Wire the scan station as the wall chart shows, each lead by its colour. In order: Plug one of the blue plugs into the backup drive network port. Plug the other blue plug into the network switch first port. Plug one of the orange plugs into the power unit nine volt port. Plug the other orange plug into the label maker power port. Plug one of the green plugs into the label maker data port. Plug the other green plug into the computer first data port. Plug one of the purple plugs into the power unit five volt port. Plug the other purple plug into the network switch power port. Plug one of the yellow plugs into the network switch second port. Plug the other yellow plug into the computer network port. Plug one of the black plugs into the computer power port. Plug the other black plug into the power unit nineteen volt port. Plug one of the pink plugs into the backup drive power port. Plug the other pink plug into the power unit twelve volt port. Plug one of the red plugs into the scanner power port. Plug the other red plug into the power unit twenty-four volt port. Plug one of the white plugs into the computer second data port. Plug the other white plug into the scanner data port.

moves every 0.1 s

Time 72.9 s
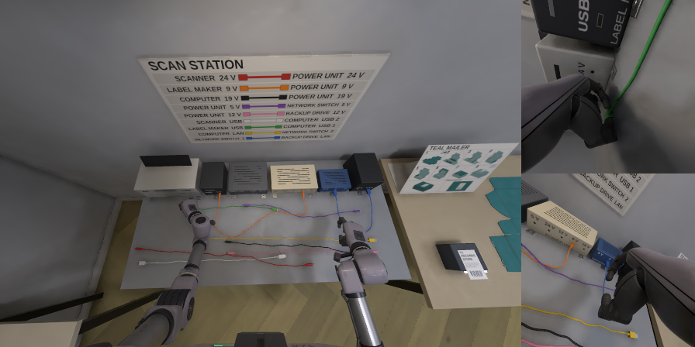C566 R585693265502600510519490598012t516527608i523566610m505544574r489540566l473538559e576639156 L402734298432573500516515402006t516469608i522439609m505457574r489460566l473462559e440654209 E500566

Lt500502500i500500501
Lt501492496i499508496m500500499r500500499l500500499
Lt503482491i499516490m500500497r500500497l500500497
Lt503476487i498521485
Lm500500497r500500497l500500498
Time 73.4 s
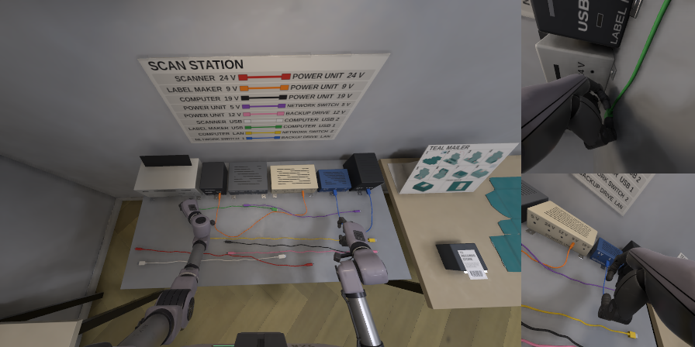C566 R585693265502600510519490598012t516527608i523566610m505544574r489540566l473538559e576639156 L402734298432573500516515402004t516468607i522441609m505456572r489460563l473462557e440654209 E500566

Lt504476487i498522485m500500497r500500497l500500498
Lm500500497l500500498
Lm500500497r500500497l500500498
Li498523484m500500497l500499498
L500500498t504476486m500500497r500499497l500499498
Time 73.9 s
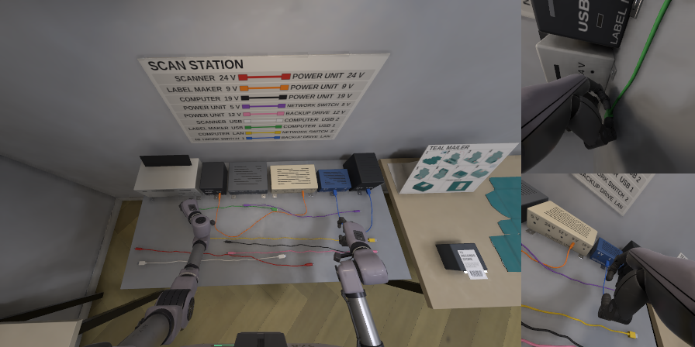C566 R585693265502600510519490598012t516527608i523566610m505544574r489540566l473538559e576639156 L402734298432573500516515402004t515467608i522441609m505456566r489460559l473462553e440654209 E500566

L501493496
L502483494498500500500m500499497r500499498l500499498
L506471491493501498500t504477487i498521485r500499498
L511464489486503497500i498522484l500499499
L517468488480507495500t504476486i498523483r500499499
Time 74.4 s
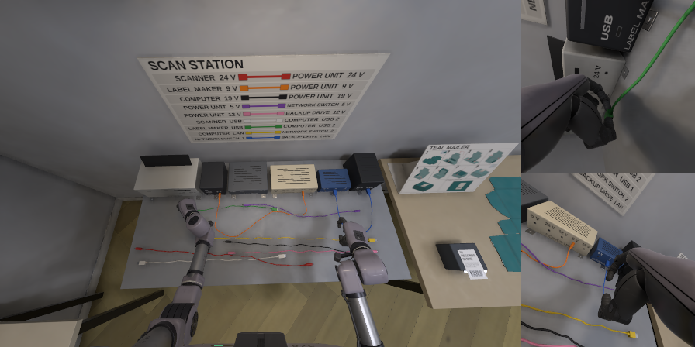C566 R585693265502600510519490598012t516527608i523566610m505544574r489540566l473538559e576639156 L405722294434575492513501401004t515467608i522441610m505455563r488458556l472460551e443655200 E500566

L522475488477511493500
R500500500 L524484491480518492500
L523489494486524491500
L520494496492527490500
L518497499495528489500
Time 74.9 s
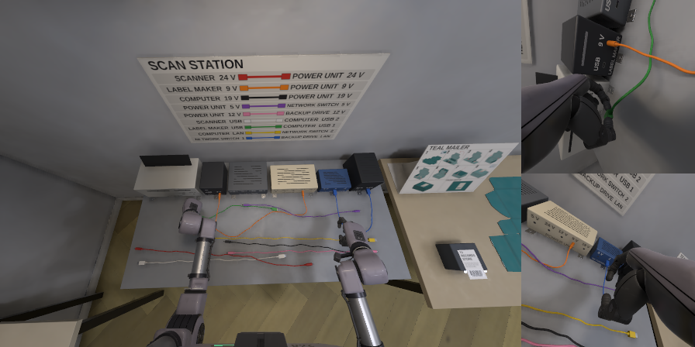C566 R585693265502600510519490598012t516527608i523566610m505544574r489540566l473538559e576639156 L416716290443582495474477406004t514467608i522441610m505455563r488457555l472460551e449654194 E500566

L516499503498529491500
L515499505502530492500
L515500507505530494500
L514500509508529495500
L513500512510528496500
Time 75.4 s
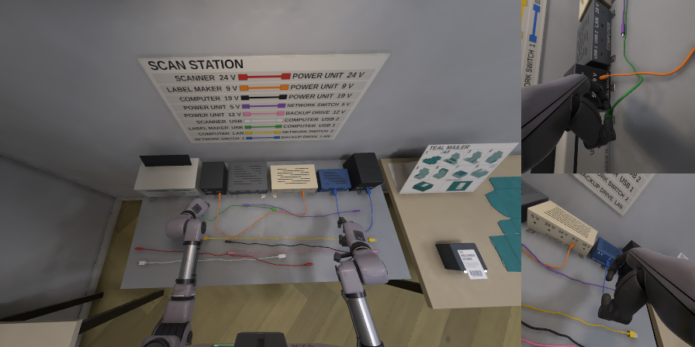C566 R585693265502600510519490598012t516527608i523566610m505544574r489540566l473538559e576639156 L425716295458587527428487431004t514467608i522441610m505455563r488457555l472460551e441654190 E500566

L512500512512528495500
L511500513514526494500
L510500514515526493500
L508501513514522493500
L507501512512519493500
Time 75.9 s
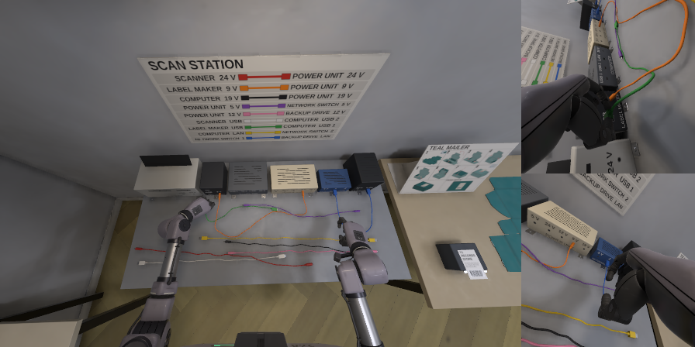C566 R585693265502600510519490598012t516527608i523566610m505544574r489540566l473538559e576639156 L432716302485578560406507467004t514467608i522441610m505455563r488457555l472460551e427652191 E500566

L505500510510514494500
L503500508507510495500
hold
L500501501501502499500t505478487i498521484
Lt505482491i499518488m500499499r500499499l500499499
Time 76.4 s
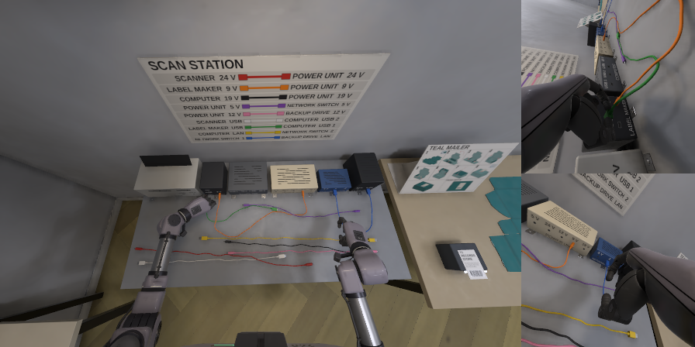C566 R585693265502600510519490598012t516527608i523566610m505544574r489540566l473538559e576639156 L434715305497573568403514480004t514467608i522441610m505455563r488457555l472460551e420651196 E500566

Lt504487494i499514491m500499498
Lt503489495i499511493
Lm500501500
Lm500500501r500500501
hold
hold
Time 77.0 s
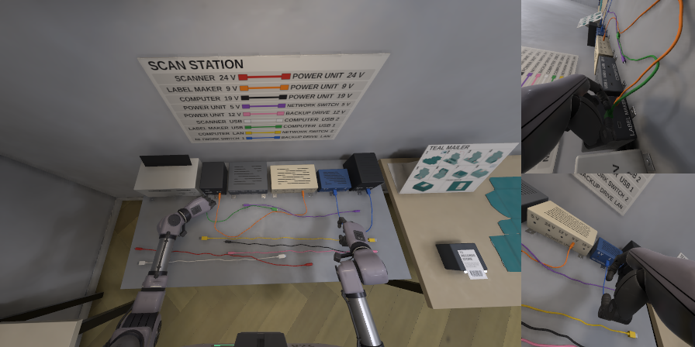C566 R585693265502600510519490598012t516527608i523566610m505544574r489540566l473538559e576639156 L434716305497573568403514480004t515468608i522441610m505455562r488456555l472459550e420651196 E500566

L500508500500501500500
L500517501500502500500
L500521503499503500500
L500519506499503501500
L500513508t503488495i499512492r500501500l500501501
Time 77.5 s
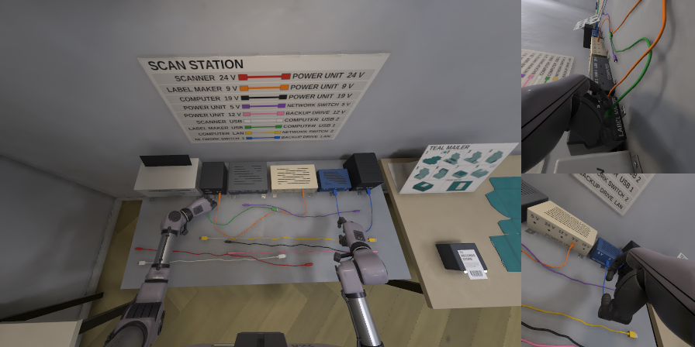C566 R585693265502600510519490598012t516527608i523566610m505544574r489540566l473538559e576639156 L434724307499574567402513484004t515468608i522441610m505455562r488456555l472459550e421651201 E500566

L500508508500501500500t503489495
L500503505i499511493
hold
hold
hold
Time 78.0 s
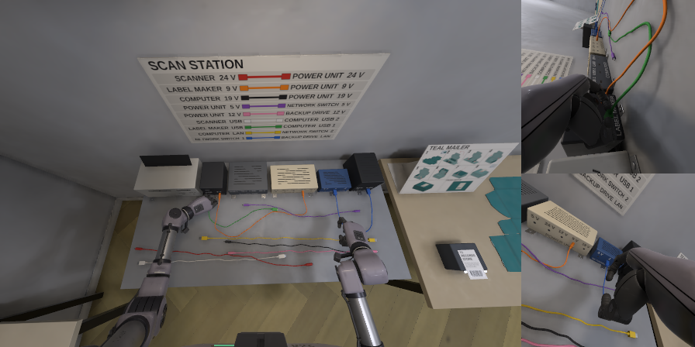C566 R585693265502600510519490598012t516527608i523566610m505544574r489540566l473538559e576639156 L434725309500574567402514484005t515468608i522442610m505455562r488457556l472460551e422651205 E500566

hold
hold
hold
L500501500
L499501501500501501500
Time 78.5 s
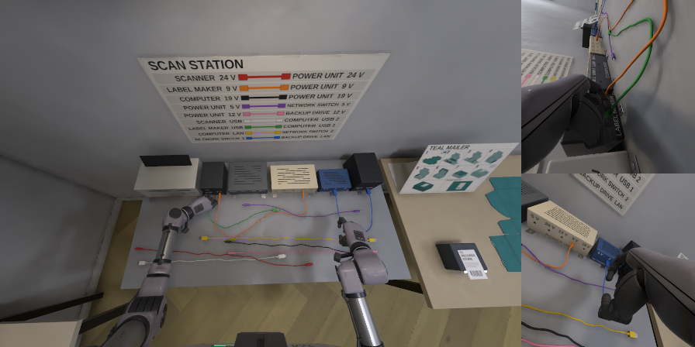C566 R585693265502600510519490598012t516527608i523566610m505544574r489540566l473538559e576639156 L434725309500574567402514484005t515468608i522442610m505455562r488457556l472460551e422651205 E500566

L499501504
L500500507
L500499507
L500499505
L499500504
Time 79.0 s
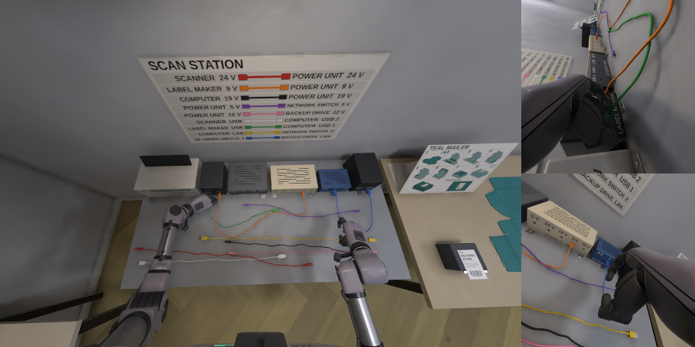C566 R585693265502600510519490598012t516527608i523566610m505544574r489540566l473538559e576639156 L434725311500574567402513485005t516468608i522442610m505455562r488457556l472460551e422651208 E500566

L499499504
Lt502488495i499513492
L500499503500500500500t502485493i499515490
Lt503483492i499517488
L500499503t503480490i499519486
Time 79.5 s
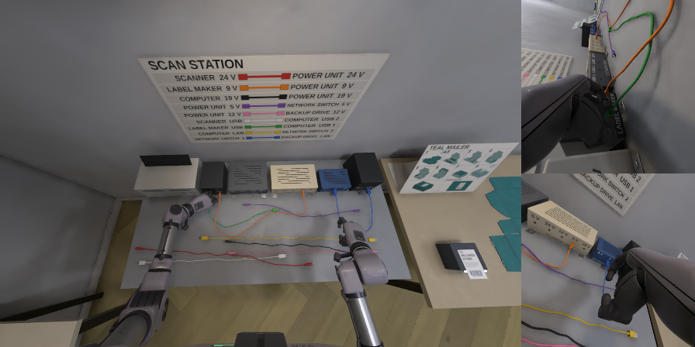C566 R585693265502600510519490598012t516527608i523566610m505544574r489540566l473538559e576639156 L434725312500574567402513485005t516468608i522442609m505455562r488457556l472460551e422651209 E500566

Lt503478489i498521485
Lt504476487i499523483
hold
hold
L499498505i498523482
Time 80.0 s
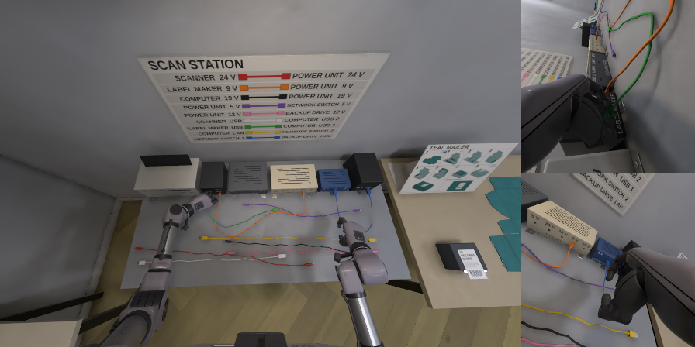C566 R585693265502600509519490598012t516527608i523566610m505544574r489540566l473538559e576639156 L434725312500574567402513485005t516468608i522441609m505455562r488457556l472460551e422651209 E500566

L499498508501500500500
L499498510502500500500
L499497512
L499496514502500500500
L499495516503500500500
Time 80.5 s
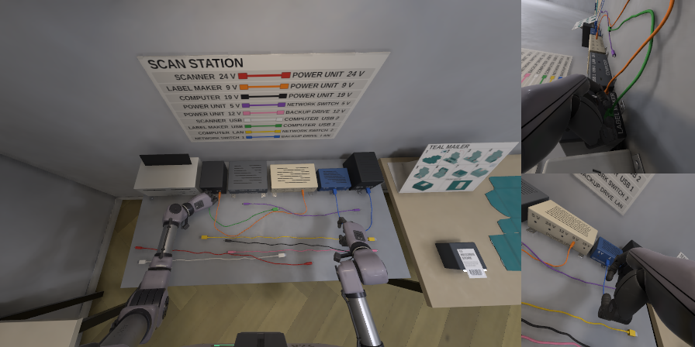C566 R585693264502600509519490598012t516527608i523566610m505544574r489540566l473538559e576639156 L434725313500573568402514485005t517468608i522441609m505455562r488457556l472460551e422651210 E500566

hold
L498496514t503475486i498522484
hold
hold
hold
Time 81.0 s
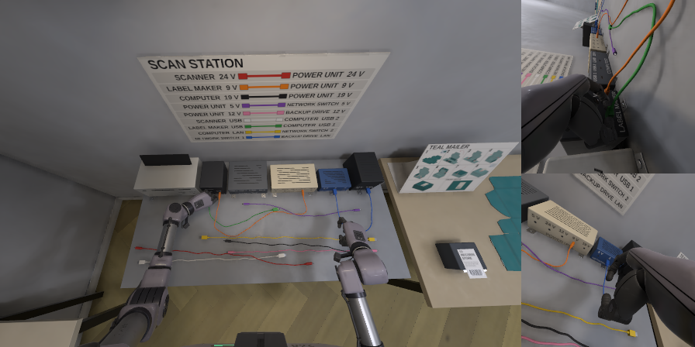C566 R585693265502600509519490598012t516527608i523566610m505544574r489540566l473538559e576639156 L434725314500573569402514485005t516468608i522441609m505455562r488457556l472460551e422651211 E500566

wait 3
L499497509
hold
L499497510
L499497511
L499497512
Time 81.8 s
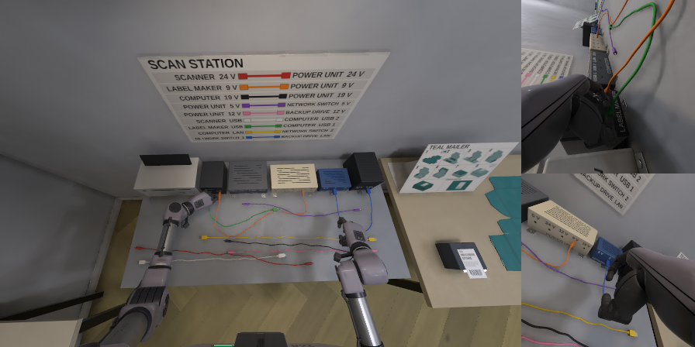C566 R585693265502600509519490598012t516527608i523566610m505544574r489540566l473538559e576639156 L434725314500573569402514485005t516468608i522441609m505455562r488457556l472460551e422651211 E500566

L499497513
hold
hold
hold
L499497513
L499497514
